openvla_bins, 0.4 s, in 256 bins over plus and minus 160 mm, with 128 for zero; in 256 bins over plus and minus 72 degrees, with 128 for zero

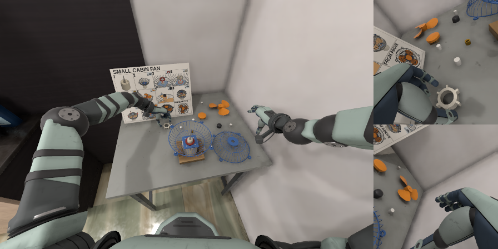R 288 -14 532, 7 32 94, -15 -93 33, 81, tips 13 -10 103, 18 89 104, 3 89 105, -11 90 102. L -122 -10 712, 18 82 54, -80 44 -41, 33, tips 13 -8 105, 13 -70 105, 5 -37 62, -8 -33 56. Base. Camera 560, 0 -66 -75

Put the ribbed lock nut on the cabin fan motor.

128 128 128 128 128 128 255 128 128 128 128 128 128 128 128 128 128 128 128 132 133 131 128 128 128 105 128 128 128 128 128 128 128 128 128 128 128 128 128 128 128
